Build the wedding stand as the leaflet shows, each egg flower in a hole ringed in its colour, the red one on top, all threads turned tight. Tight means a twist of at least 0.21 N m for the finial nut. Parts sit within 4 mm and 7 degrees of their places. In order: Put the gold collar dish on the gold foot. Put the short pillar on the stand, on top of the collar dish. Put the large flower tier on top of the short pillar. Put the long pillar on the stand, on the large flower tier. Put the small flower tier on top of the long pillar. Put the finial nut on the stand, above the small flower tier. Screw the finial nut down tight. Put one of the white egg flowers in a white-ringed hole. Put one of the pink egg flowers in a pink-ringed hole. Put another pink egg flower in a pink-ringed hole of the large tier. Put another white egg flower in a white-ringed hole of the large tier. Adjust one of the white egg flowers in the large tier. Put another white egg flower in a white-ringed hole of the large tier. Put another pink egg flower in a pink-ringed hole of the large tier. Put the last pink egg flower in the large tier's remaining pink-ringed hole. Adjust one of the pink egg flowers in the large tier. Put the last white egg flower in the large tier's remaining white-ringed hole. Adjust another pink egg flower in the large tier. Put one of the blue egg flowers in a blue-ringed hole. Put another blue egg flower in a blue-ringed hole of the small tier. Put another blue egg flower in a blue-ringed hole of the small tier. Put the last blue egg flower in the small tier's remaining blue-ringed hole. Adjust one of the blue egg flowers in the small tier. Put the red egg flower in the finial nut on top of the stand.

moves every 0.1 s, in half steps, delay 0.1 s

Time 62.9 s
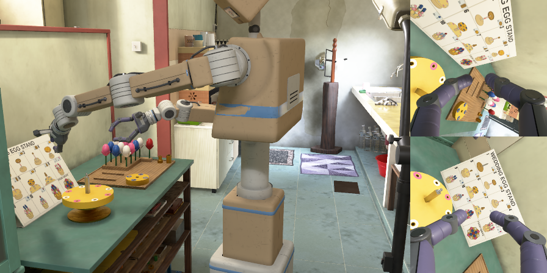C514 R407594663410538480457425551029t500477646i500522647e527578682 L359594624455556570464417543016t500516646i500484647e444537555

R504482499e497478490 L510480497e509486518
Re494492492 Le504496508
R502496501
hold
hold
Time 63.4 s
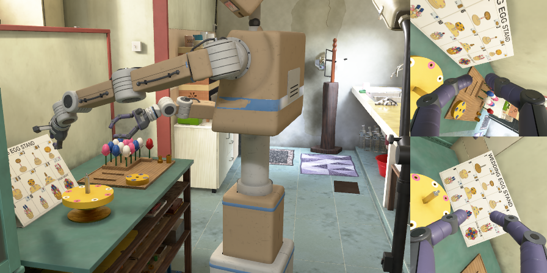C514 R407592663410538480457425551029t500477646i500522647e527576681 L359592624455556570464417543016t500516646i500484647e445535557

hold
hold
B502495501
B506487504
B510478506
B513469508
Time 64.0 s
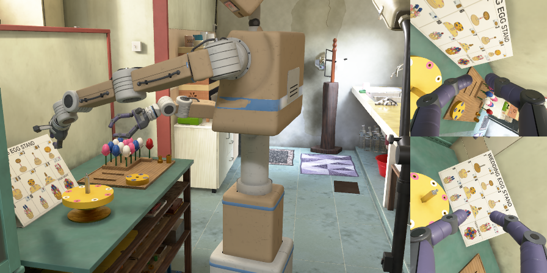C514 R406592667410538480457425550029t500477646i500522647e526576687 L359592627454555569464417542016t500516646i500484647e445535562

L509494505 B516462509
B520454511
B523448513
B525444514
B527441515
